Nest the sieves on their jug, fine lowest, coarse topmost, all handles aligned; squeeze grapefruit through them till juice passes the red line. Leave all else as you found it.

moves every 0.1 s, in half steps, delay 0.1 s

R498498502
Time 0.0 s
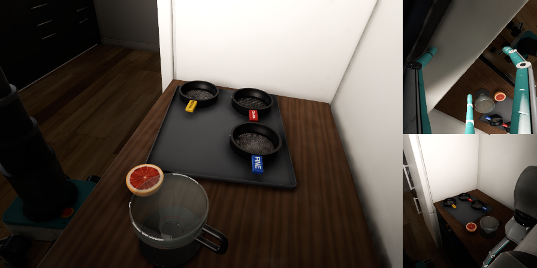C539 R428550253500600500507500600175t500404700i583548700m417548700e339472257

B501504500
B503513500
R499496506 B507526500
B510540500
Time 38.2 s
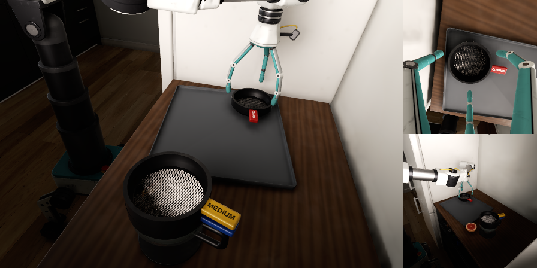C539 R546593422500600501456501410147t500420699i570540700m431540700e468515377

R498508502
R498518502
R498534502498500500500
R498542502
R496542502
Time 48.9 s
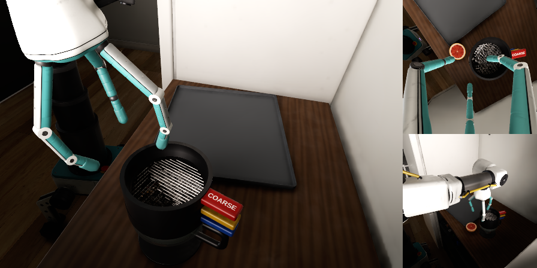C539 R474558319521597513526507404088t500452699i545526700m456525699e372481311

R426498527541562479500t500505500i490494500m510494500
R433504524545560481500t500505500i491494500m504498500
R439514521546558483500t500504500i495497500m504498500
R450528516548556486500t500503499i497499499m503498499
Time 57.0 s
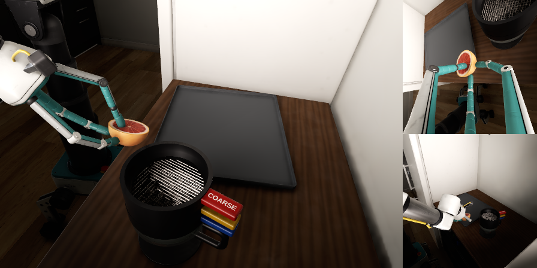C539 R462572342555580526438559448027t500485700i519511700m482513699e353457319

R499430526468494528500e611342564
R499422528464494534500e635324599
R500416532461492538500e651320633
R504418537461490542500e642350640
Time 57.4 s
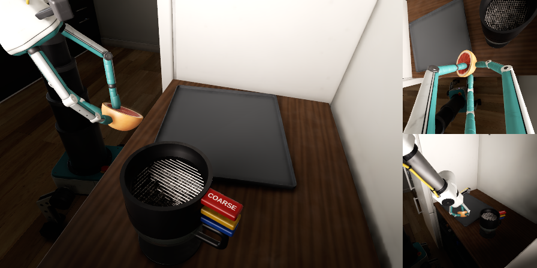C539 R461562343540591512432538438027t500485700i519511700m482513699e371430329

R505424539463490542500e604404609
R514436516458490545500e583456564
R528448487454492547500e583496526
R547462457450492550500e612522507
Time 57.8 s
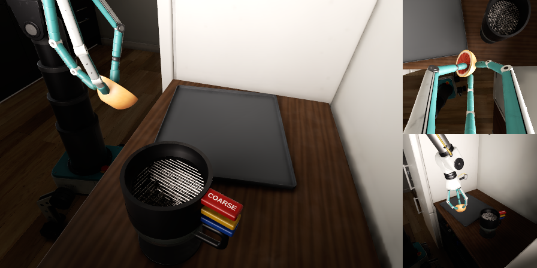C539 R460551348518598493431507428027t500485700i519511700m482513699e391409350

R567474442449492552500e639542499
R578484435451492555500e657562499
R583488433453490555500e663580500
R587492428455490555500e663598500
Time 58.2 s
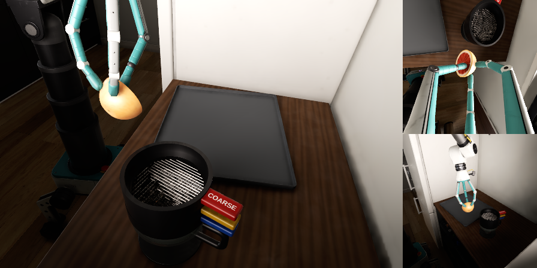C539 R469547336490594467437469428026t500485700i519511700m482513699e410413351

R590492422455492555500e657616499
R593494416460494550500e638628492
R591496412469496541500e611632485
R576508421479496526500e577618479
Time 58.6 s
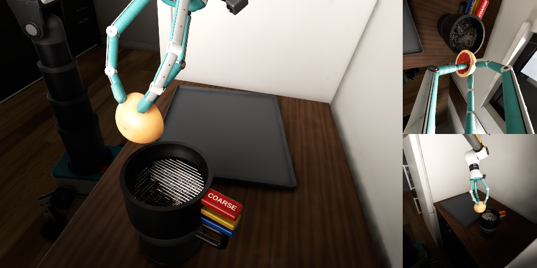C539 R482546322467578447455437437026t500485700i519511700m482512699e435429351

R554526436488498513500e551604474
R531538459e533582476
R515540480e521564478
R505530493e512542485
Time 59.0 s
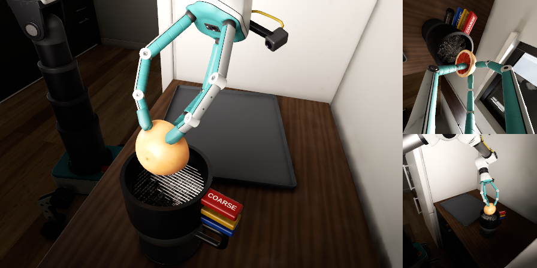C539 R491549312461571442461430441026t500485700i519511700m482512699e445446348

Re507526493
hold
R498498502498500500500
hold
